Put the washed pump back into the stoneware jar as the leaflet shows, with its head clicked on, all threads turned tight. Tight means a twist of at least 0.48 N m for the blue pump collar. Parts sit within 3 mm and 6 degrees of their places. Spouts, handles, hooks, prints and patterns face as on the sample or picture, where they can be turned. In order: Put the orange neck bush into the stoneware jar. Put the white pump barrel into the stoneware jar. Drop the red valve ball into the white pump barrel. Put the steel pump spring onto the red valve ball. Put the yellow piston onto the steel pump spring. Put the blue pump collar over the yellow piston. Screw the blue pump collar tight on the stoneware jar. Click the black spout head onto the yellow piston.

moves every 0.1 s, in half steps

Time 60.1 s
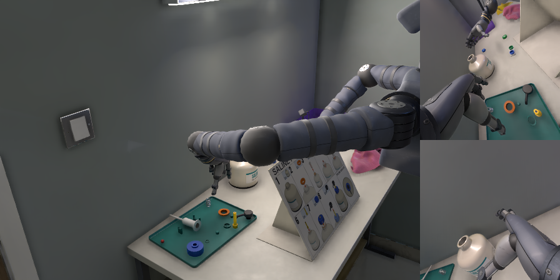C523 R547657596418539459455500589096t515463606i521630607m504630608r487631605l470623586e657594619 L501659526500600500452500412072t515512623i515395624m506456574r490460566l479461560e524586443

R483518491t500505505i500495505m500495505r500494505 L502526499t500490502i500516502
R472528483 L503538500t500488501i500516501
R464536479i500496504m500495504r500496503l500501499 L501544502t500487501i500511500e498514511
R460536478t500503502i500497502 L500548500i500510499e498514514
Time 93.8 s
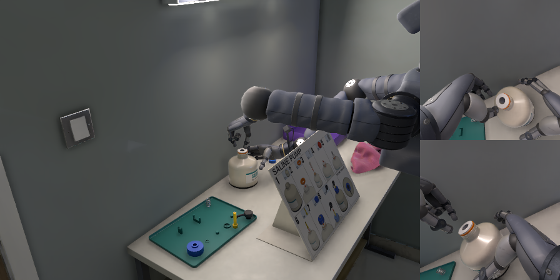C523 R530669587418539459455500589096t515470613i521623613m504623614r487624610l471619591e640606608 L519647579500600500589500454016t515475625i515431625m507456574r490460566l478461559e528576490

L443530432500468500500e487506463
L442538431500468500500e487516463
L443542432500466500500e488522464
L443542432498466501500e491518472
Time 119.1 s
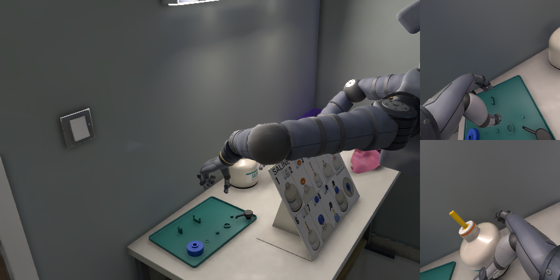C523 R530669587418539459455500589096t515470613i521623613m504623614r487624610l471619591e640606608 L495659518499600501587501451061t515491624i524415625m506415625r490460566l479461560e528580432

L458530406499468498500
L457530407498468501500
L460530408498470501500
L460530408500470500500
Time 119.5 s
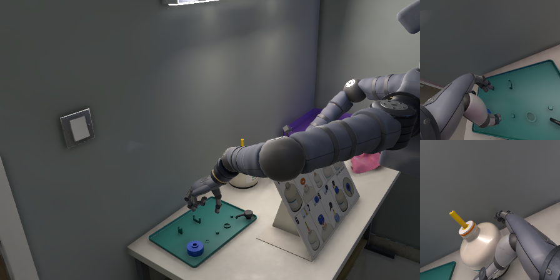C523 R530669587418539459455500589096t515470613i521623613m504623614r487624610l471619591e640606608 L486666497499600501596501473061t515491624i524415625m506415625r490460566l479461560e533584421

L460534408499470498500
L465538414499472498500
L471542432500472500500
L479544453500474500500
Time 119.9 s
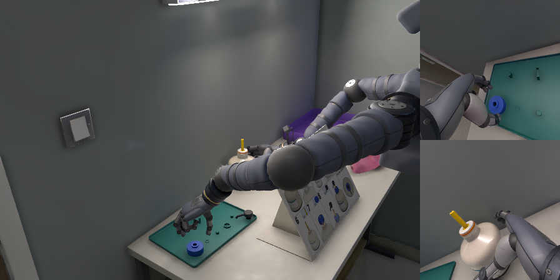C523 R530669587418539459455500589096t515470613i521623613m504623614r487624610l471619591e640606608 L478675480500600501600500494061t515491624i524415625m506415625r490460566l479461560e536586415

L489538476500480500500
L497526492500486500500
L500512500
hold
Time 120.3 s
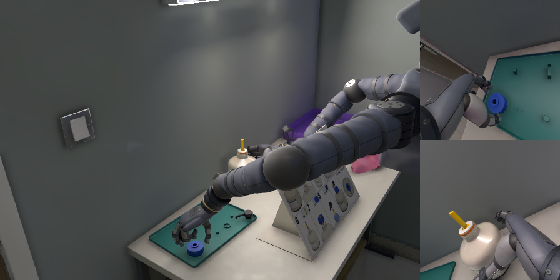C523 R530669587418539459455500589096t515470613i521623613m504623614r487624610l471619591e640606608 L477679478500600501600500503061t515491624i524415625m506415625r490460566l479461560e534587418

hold
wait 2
R492500496 L500506500
R484500492 L500514500
R476500488499502498500 L500522500497500500500
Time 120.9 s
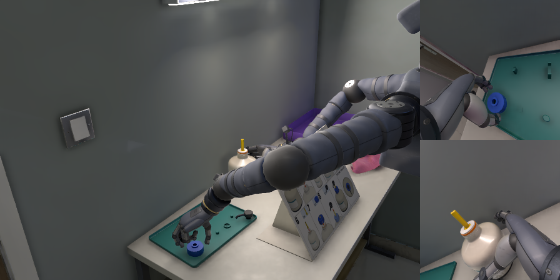C523 R528669587418539459455500589096t515470613i521623613m504623614r487624610l471619591e639607607 L477681478500600501600500502061t515491624i524415625m506415625r490460566l479461560e534588418

R473500488 L502526499
R477500490 L502522499
R485500494 L500514500
R493500498
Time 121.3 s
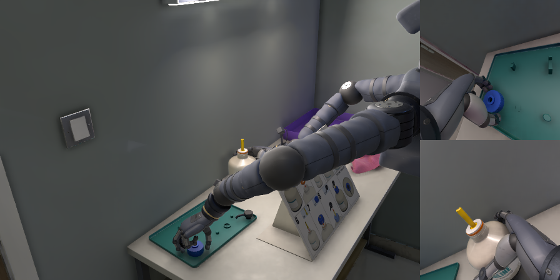C523 R524670584418539459456501590096t515470613i521623613m504623614r487624610l471619591e635607604 L477685477500600499600500502061t515491624i524415625m506415625r490460566l479461560e533589421

hold
hold
Ri500496503m500496503r500496503l500496504 Lt500495500i500504500m500504500
Ri500488508m500488508r500488508l501488510 Lt500494500i500505500m500505500
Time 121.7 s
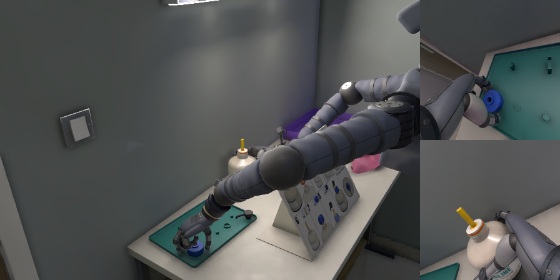C523 R523670584418539459456501590096t515470613i521621615m504621616r487622612l471617593e634607604 L478685478500600499600500502057t515489624i524417625m506417625r490460566l479461560e533589421

Ri500488508m500488508r500488508 Li500505500m500505500
Ri500488508m500488508r500488507l500490507 Lt500496500i500505500m500505500
Rt500502501i500499500m500502498r500497502l500499500 Lt500496500i500505500m500505500
Rt500506503m500504497 Li500505500m500505500
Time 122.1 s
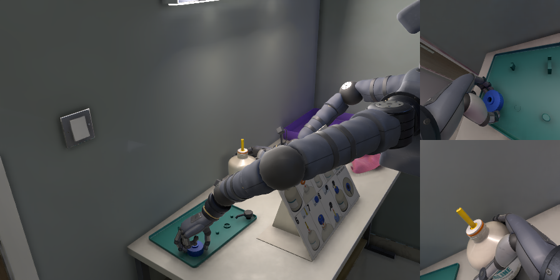C523 R523670584418539459456501590096t515471613i521611621m504612622r488610620l472606601e634607604 L478685478500600499600500502048t515485624i524423625m506422625r490460566l479461560e533589421

Lt500501500i500499500m500505500
Rt500507504i500498501m500499501r500498501l500499501 Lt501496500i500501500m500501500
Ri500498501 Lt501490499i499504499m500502499r500500498l500500498
Rt501504502i500497501m500497501l500498502 Lt501485498i499507499m500504498r500500497l501500497
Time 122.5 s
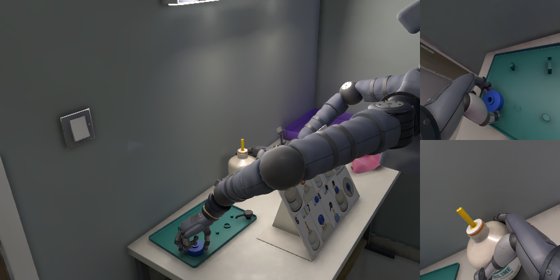C523 R523670584418539459456501590096t514478618i521611621m504613621r488610620l472607601e634607604 L478685478500600499600500502046t515484624i524423625m506423625r490460565l478461559e533589421

Rt501504501i500497501m500497501r500497502l500498502 Lr500500497
Rt501505502i500496502 Lt501487498i500507499m500507499r500500497l501499497
Rt501505502i500496502m500498501r500498501l500498501 Lr500500497
Rt501506503i500494503m500498502r500496501 Lr500500497l500500498
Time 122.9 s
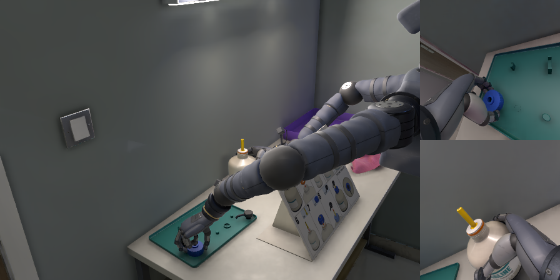C523 R524670584417539459456500590096t514480618i521610621m504611622r488609621l472604602e634607604 L478685478500600499600500502045t515484624i524424625m507424625r490460561l479460555e533589421

Rt501507503i500493503m500497502 Li499507499r500500497l500500498
Rt500508503m500497501
Ri499492502 Lt500487498r500499497l500499498
L500500500
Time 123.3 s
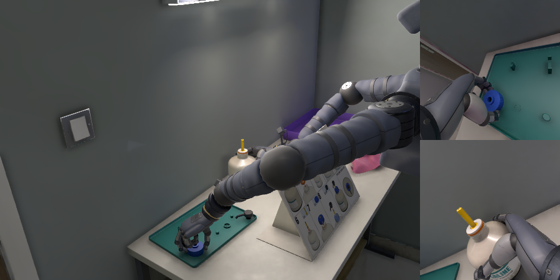C523 R524670584418539459456500590096t514481619i521610622m504610623r487609621l472604602e634607604 L478685478500600499600500502045t515484624i524424625m507424625r490460558l479460553e533589421

Rt500507502 L500492500
L500478500500498500500r500499499l500499498
L500458503500496500500
L503442510500494500500
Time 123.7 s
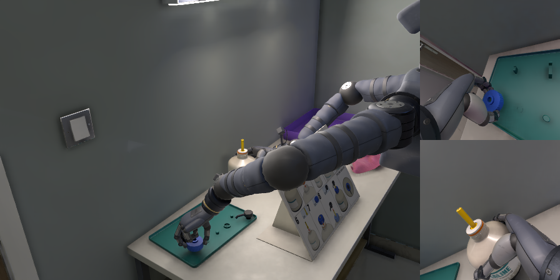C523 R523670584418539459456500590096t515481619i521610621m504610623r487609621l472604602e634607604 L478679478500600500600500505045t514483624i524424625m507423625r490459557l478459551e534588419

L515436539500492500500t501487498r499499499
L528438567500492500500
Rt499506501i499492503r501496501 L535446586500492500500e474488545
L539454594500492500500e468484560
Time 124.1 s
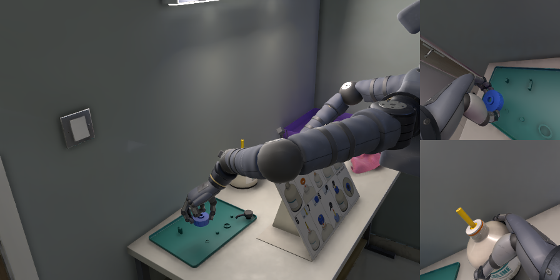C523 R523670584418539459456500590096t515481619i521610622m504610623r488609621l472604602e634607604 L484666493500600500599500511045t514483624i524424625m507423625r490458556l478459551e532586423

L539458594499492498500e468484570
L540460593499492498500e471486577
L542460594500492500500
L540458595500492500500
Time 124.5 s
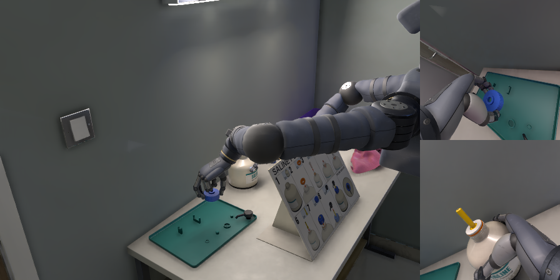C523 R523670584418539459456500590096t514481619i521610622m504610623r488609621l472604602e634607604 L493657513500600500599500517045t514483624i524424625m507423625r490458556l478459551e525583439

L539458594499492498500
L539460594499492498500e487484592
L539460594500492500500e494478598
L540458595500492500500
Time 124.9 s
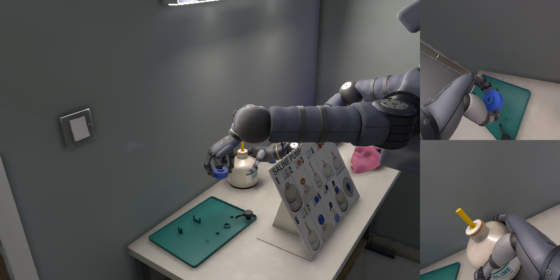C523 R523670583418539459456500590096t514481619i521609622m504610623r488609621l472604602e634607604 L502648534500600499597500523045t514483624i524424625m507424625r490458556l478459551e522579459

L540460595500492500500
R499500506 L539458594500492500500
L539460594500492500500e520482595
L539460594500492500500e527480595
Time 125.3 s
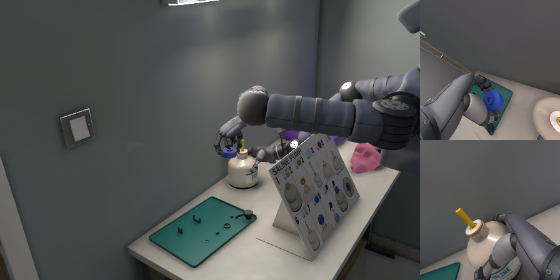C523 R523670583418539459456500590096t514481619i521609622m504610623r488608621l472604602e634607604 L510638554500600499596500529045t514483624i524424625m507424625r490458556l478459551e525576481

L539460594500494500500e533484593
L539464591500494500500e538492589
L535478582500492500500e541496584
L528496567500492500500
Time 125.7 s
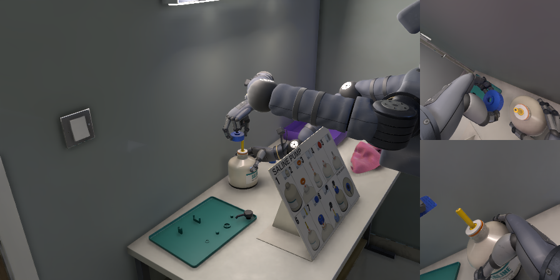C523 R523670583418539459456500590096t514480619i521609622m504610623r488608621l472604602e634607604 L518632573500600499594500535045t514483624i524424625m507424625r490458556l478459551e533574501

L516510541
L505518516501496502500t502487498r500499500
L500514503
hold
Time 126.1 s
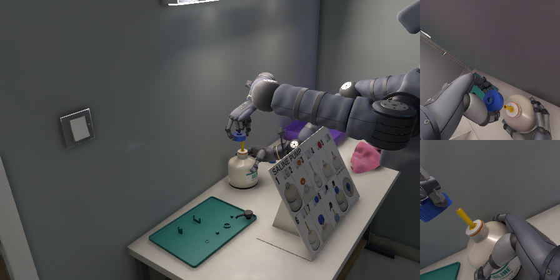C523 R523670583418539459456500590096t514480619i521609622m504610623r488608621l472604602e634607604 L520635577500600499593500537045t515483624i524424625m507424625r490457556l478459551e537576507

hold
hold
hold
L503504508
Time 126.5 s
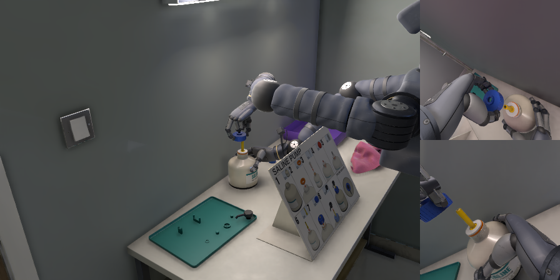C523 R523670583418539459456500590096t514480619i521609622m504610623r488608621l472604602e634607604 L520635577500600500593501537045t515484624i524424625m507424625r490457556l478459551e537576507

L509508516500500497500
L514516525
L515522526
Rt499506502m501498501 L510528520
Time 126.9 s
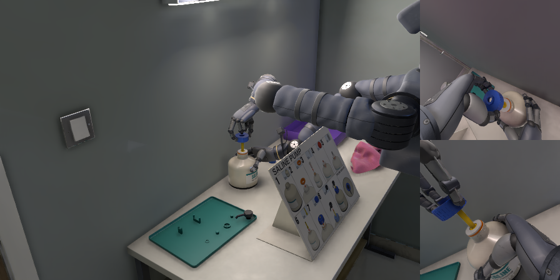C523 R523670583418539459456500590096t514480619i521609622m504610623r488608621l472604602e634607604 L523638582501600500593499537045t515484624i524424625m507424625r490457556l478459551e540578511

L503530508
L500530503
L500528500
L500530500
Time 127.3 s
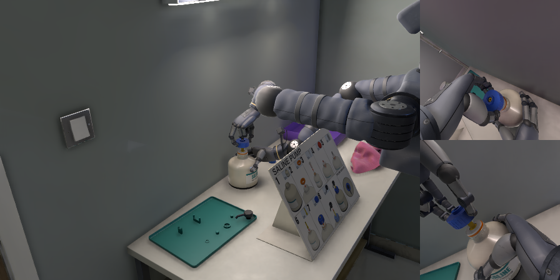C523 R523670583418539459456500590096t514480619i521609622m504609623r488608621l472604602e634607604 L523645582501600500593499537045t515484624i524424625m507424625r490457556l478459551e541582513

L501534502
L501534502e502512503
L500528500
L500520500
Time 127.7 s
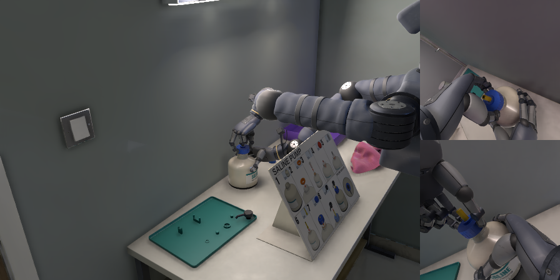C523 R523670584418539459456500590096t514480619i521609622m504609623r488608621l472604602e634607604 L523651582501600500593499537045t515484624i524424625m507424625r490457556l478459551e541585513

L498516501
hold
Lt499488498i499508499m500507498
hold
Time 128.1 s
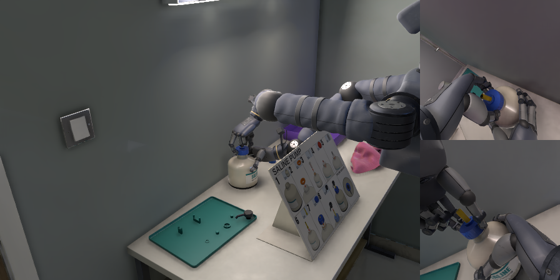C523 R523670584418539459456500590096t514480619i521609622m504609623r488608621l472604602e634607604 L523652582501600500593500537045t516483624i524423625m507424625r490457556l478459551e541586513

L503504500
Rt499509503i498492503 L503504500500508500500t499485498i498509499m500508498
Rt500514504i498489503m500496500r500496501 L503504500500546500500t500480496i498512498m500511497
Ri498488503r500495501 L504504499500586500500i498513498e454478437
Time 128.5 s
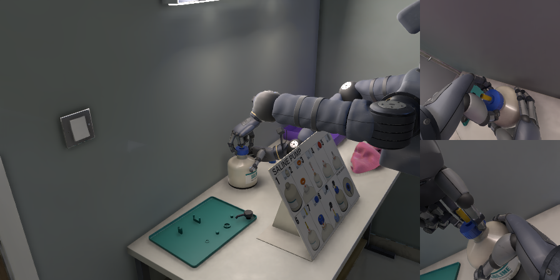C523 R523670583418539459456500590096t514481620i521610622m504610623r488609621l472604602e634607604 L523652582500600500599500515044t516482624i524423625m506423625r490457556l478459551e539585510

Ri498487503 L503504498500606500500t500480496
Ri498486504m501494501 L504504499499612498500m500512497e453480415
Rt498512502 L506504498499612498500
Rr501494502 L506504498500608500500t499481496
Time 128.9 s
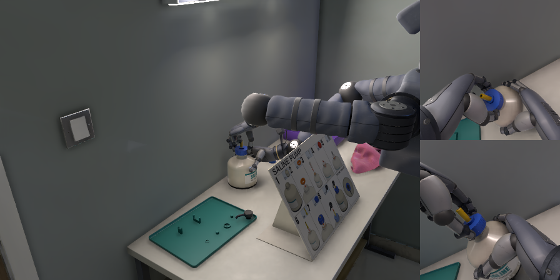C523 R523670583418539459456500590096t515482620i521610622m505610623r487609621l472604602e634608604 L522653582500600499579500438044t515481624i524422625m506423625r490457556l478459551e529581493

L509504498502596499500e478492439
L508504497500586497500e488484461
L508504497499578498500
L508504497500570500500t503482497i499514498m500514496
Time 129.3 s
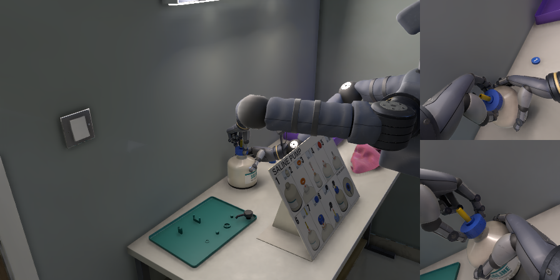C523 R523670583418539459456500590096t515482620i521610622m505610623r488609621l472604602e634608604 L522653582499600499528499404044t512481624i524422625m506422625r490457556l478459551e526579483

L506504498500566500500
Rt497511502m500494501r501493502 L505504496499564498500
L506504498499566498500t505481497e501564502
L506504498499572498500e508580511
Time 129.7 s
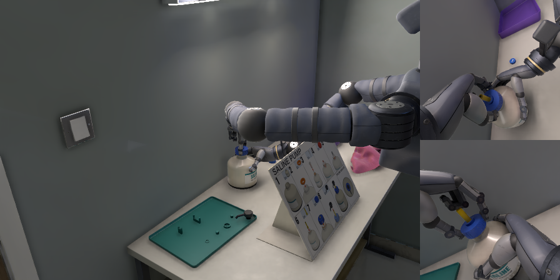C523 R523670584418539459456500590096t515482620i521610622m504610623r488609621l472604602e634607604 L522653582499600499480499402044t512482624i524423625m506422625r490457556l478459551e525588482

L505504496499576498500t506482497i498511498m500512497e519582531
L505504496500584500500t502492499i499505499m500505499e528566557
L504506495499592498500t499500500i500499500m500499500
L506504495499578498500t499502500i501498500m500498500
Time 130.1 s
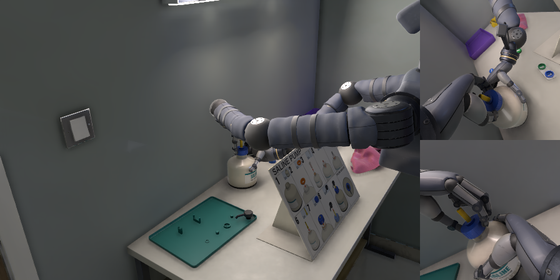C523 R523670584417539459456500590096t515482620i521610622m504610623r488609621l472604602e634607604 L522653583499600500427499432047t510483624i524422625m506421625r490457556l478459551e531600494

Rt496510502i499485504 L506504495499542498500t501503500i501497500m501497500
Lt502503500i500496500m501496500
Lt502506500i500495500m500496500r500502502l500501502
L500498500500482500500t502505500m500498500r500501504l501502505
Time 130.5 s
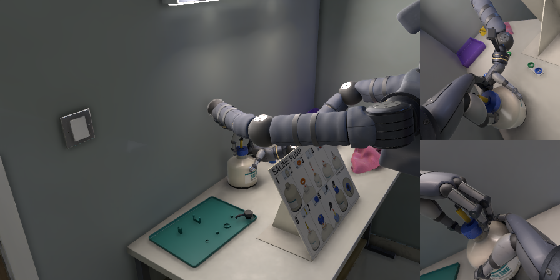C523 R523670584417539459456500590096t514482620i521610622m504610623r488609621l472604602e634607604 L523654582500600500421499439056t512488624i524417625m506417625r490458557l478459552e534600500

L500498503500444500500t502503500i500498500l500501504
L499498498500416500500t502501500r500501506l501502503
L500498497500412500500l501501504
L502500499503418500500r500501505
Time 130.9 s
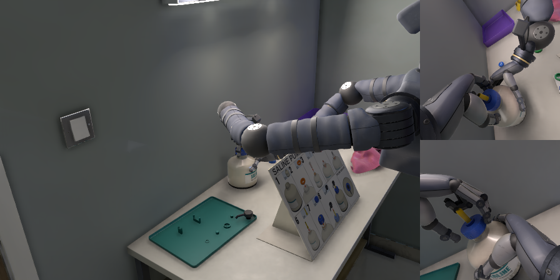C523 R523670584418539459456500590096t514482620i521610622m504610623r488609621l472604602e634607604 L523653582499600499468499405059t514490624i524416625m507416625r490460564l479462557e528601485

L501500502503422500500t501500500r500500502l500499503
L501498502502426499500r500500502l500500501e487462477
L498498501499428498500l500500501
L498500501499426498500
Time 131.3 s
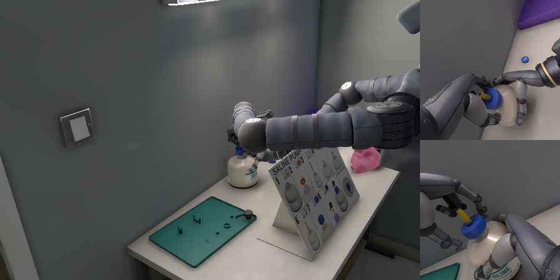C523 R523670584418539459456500590096t514482620i521610622m504610623r488609621l472604602e634607604 L523653582500600499522499403059t515490624i524416625m507416625r490460566l479461559e525595479

L501502502500424500500
Rt498510502r501492502 L500500500500418500500
L497500500500408500500i499501500e514500547
L498500501500400500500m499502500
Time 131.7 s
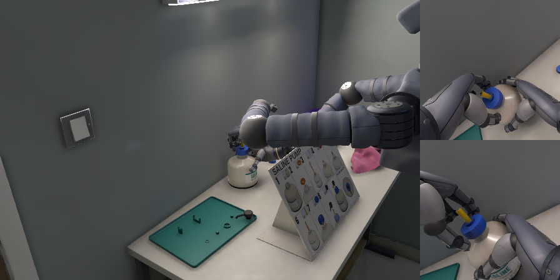C523 R523670584418539459456500590096t514481620i521609622m504610623r488609621l472604602e634607604 L523653582500600499577499436059t515490624i524416625m506416625r490460566l479461559e527595485

L500500503500398500500m500501500
L500500503500398500500
L498502501500398500500m500499500e544508584
L500502503499398498500t500494500i500505500m500505500
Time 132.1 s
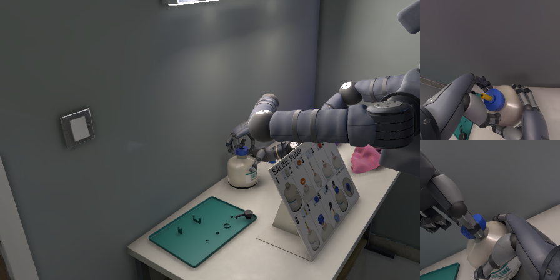C523 R523670584417539459456500590096t514481619i521609622m504610623r488608621l472604602e634607604 L522653582500600501600500507058t515490624i523417625m506417625r490460566l479461559e534597501

L500500503499398498500
L503502500499414498500i500505500
L502502499497454500500t501501500i500505500m500505500
Li500505500m500505500
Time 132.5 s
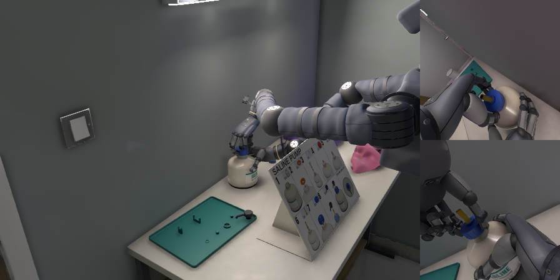C523 R523670584418539459456500590096t514481619i521609622m504609623r488608621l472604602e634607604 L523653582501600500584500554049t513487624i523424625m506424625r490460566l479461559e545599515

Li500505500m500505500
Li501500500m500505500
L500500503500500500500i500499500m500505500
R500500503500500500500 Lm500502500
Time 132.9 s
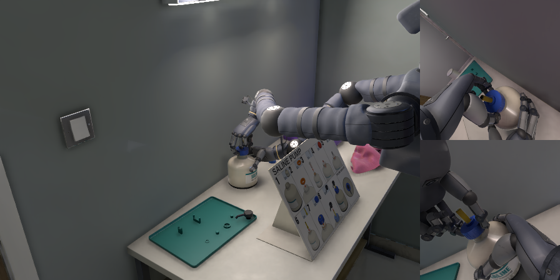C523 R523670584418539459456500590096t514481619i521609622m504609623r488608621l472604602e634607604 L522653582501600500584500554048t514489624i524424625m506428626r490460566l479461559e545599515

Lt501491500i499505499m500502499r500500499
Lt502483499i499509499m500506498r500500497l501499498
Lt502476496i499512498m500510496
Lm500511496r500500497l501500497
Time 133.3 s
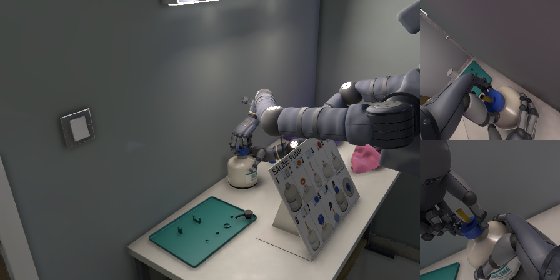C523 R523670584418539459456500590096t514481619i521609622m504609623r488608621l472604602e634607604 L522653582501600500584500554044t514485624i524426625m506428625r490460564l479460558e545599516

Lt503477496i499513498m500512497r500500497l501500497e498488501
Lm500512497e497472502
Lr500500497l500500498e497464502
Lr500500497l500500498e498458504
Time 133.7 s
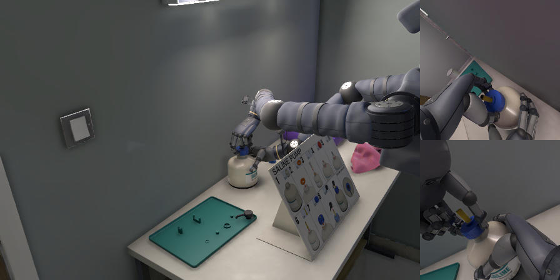C523 R523670584418539459456500590096t514481619i521609622m504609623r488608621l472604602e634607604 L522653582500600500584500554043t514486624i524426626m506429625r490460560l479461555e544594516

Le502456509
L500502503r500499497l500499498e506460511
Le507458510
Le509456508
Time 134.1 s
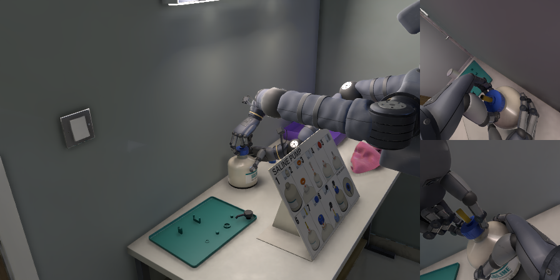C523 R523670584418539459456500590096t514481619i521609622m504609623r488608621l472604602e634607604 L522653582500600500584500554043t514486624i524426626m506429625r490459557l479460552e545585518

Re500500500 Lr500499499l500499499e511460512
hold
Le508484507
Lr499499499l500499499
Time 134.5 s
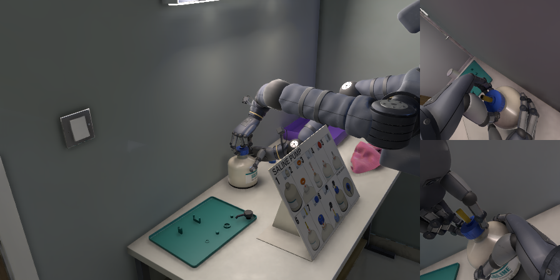C523 R523670584417539459456500590096t514481619i521609622m504609623r488608621l472604602e634607604 L522653582501600500584500554043t514486624i524426626m506429625r490458557l478459551e547580520

L498502501
hold
L498502501500502500500
L498502501500530500500
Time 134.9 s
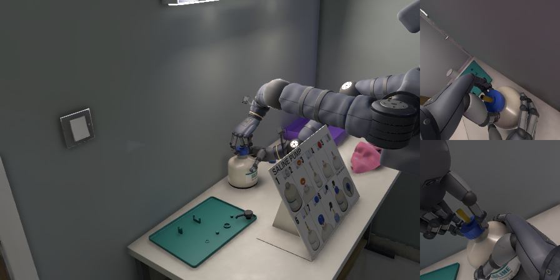C523 R524670584417539459456500590096t514481619i521609622m504609623r488608621l472604602e634607604 L522653582500600500586500551043t514486624i524426626m506429625r490458556l478458551e547579520

L497502502500566500500e457484450
L495502504500584500500
Rt499511502i499485504m500494501r500492502 L495502504502588499500t502479497i498511498m500510497r500499500
L498502504502588499500t502477496i498512497m500511496
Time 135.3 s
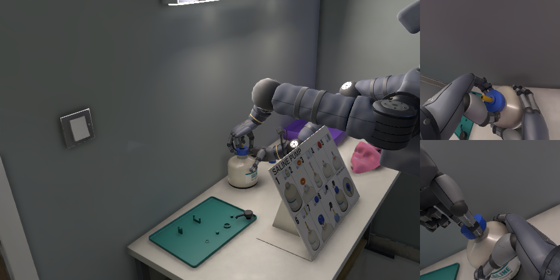C523 R523670584417539460456500590096t514481619i521609622m504609623r488608621l472604602e634607604 L522653582501600500600499491043t515486624i524426626m506429625r490457556l478458551e538575508

L499502506500588500500e463484435
L499502506500588500500t502479497i499511498m500510497
L502502506500586500500t502476496i499512498m500511497e472492441
L502502506502586499500
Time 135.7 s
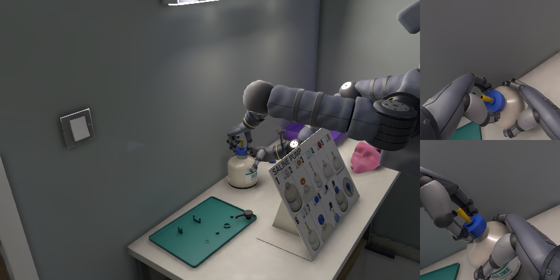C523 R523670584417539460456500590096t515481619i521609622m504609623r487608621l472604602e634607604 L521653583500600499574499432043t514486624i524426626m506429626r490457556l478458551e530573494

L504502505502584499500
L504502505500576500500t503477496m500511496
L505502506500566500500
L506502505502560499500
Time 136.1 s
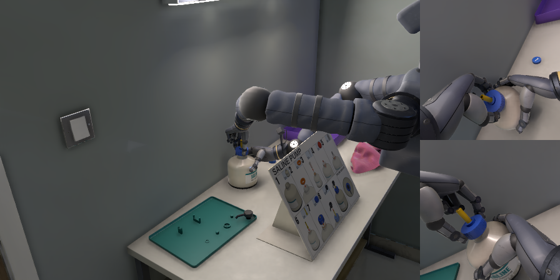C523 R523670584417539460456500590096t515481619i521609622m504609623r487608621l472604602e634607604 L521653583499600499528499404043t514486624i524426626m506429625r490457556l478458551e527575487

L505502504500558500500
L505502504499558498500e493560490
L505500504499560498500
L505500504499568498500e507578512
